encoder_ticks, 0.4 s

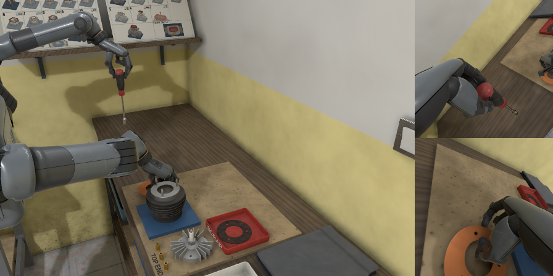R joints 82 -2 -99 66 55 -83 135, 551 167 26, 3 9 -100, 79 -61 -3, 11, tips 17 27 108, 25 63 109, 6 45 66, -13 42 58. L joints 112 118 -95 111 113 -67 -6, 499 447 398, 0 0 -100, -94 34 0, 20, tips 16 -28 124, 25 -67 125, 6 -60 123, -14 -43 57. Torso joints 722. Base. Camera 223 -862 738, 40 81 -43, 89 -45 -2
2977,2024,921,2804,2672,1101,3583,11,17,27,108,25,63,109,6,45,66,-13,42,58,3326,3394,969,3307,3331,1285,1985,20,16,-28,124,25,-67,125,6,-60,123,-14,-43,57,722,0,0,2048

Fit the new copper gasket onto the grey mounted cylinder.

2984,2034,931,2821,2675,1090,3582,0,17,30,107,25,59,107,6,45,66,-13,41,59,3326,3394,970,3307,3331,1284,1985,5,19,-42,120,24,-55,121,5,-59,122,-14,-43,57,722,0,0,2048
